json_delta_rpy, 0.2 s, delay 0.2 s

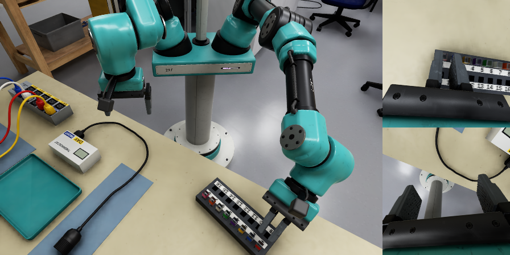R 636 -256 993, 0 0 -100, 0 -100 0, 94. L 931 54 890, 46 -56 -69, -77 -64 1, 15. Camera 1111 -128 1412, -68 5 -73, 7 100 1

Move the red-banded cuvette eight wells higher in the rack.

{"left": {"position": {"x": 1.8, "y": -2.3, "z": -4.6}}}
